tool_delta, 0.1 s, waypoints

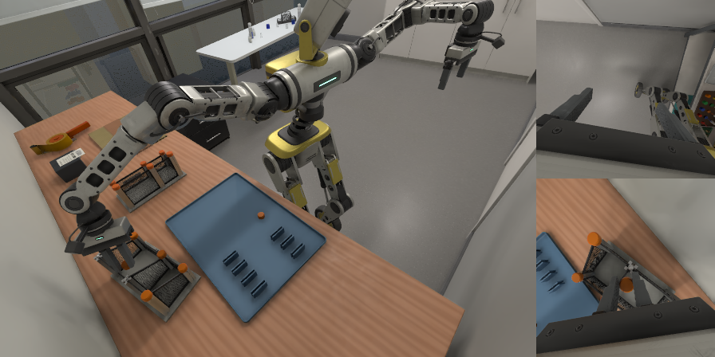R -456 573 312, 11 94 -32, -95 1 -31, 23. L 600 482 900, 0 100 0, -81 0 -59, 110. Base. Camera 1551, -9 70 71, 99 13 0

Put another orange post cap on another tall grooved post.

R524511509497501507477 L499500500
